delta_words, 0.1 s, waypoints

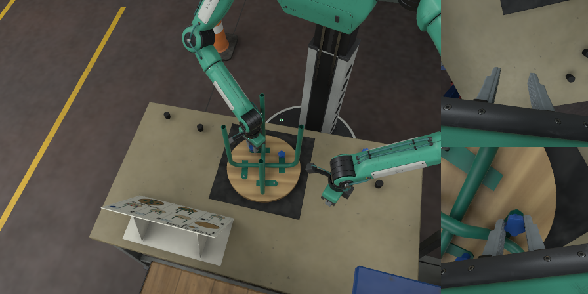R -25 1384 759, -1 100 -1, -65 0 76, 29. L 232 1164 437, 0 100 1, 61 -1 79, 42. Base. Camera 1431, -10 87 48, 99 12 0

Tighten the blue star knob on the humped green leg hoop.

R away 1 cw 9 close 10 L right 0 tipaway 0 B500500500
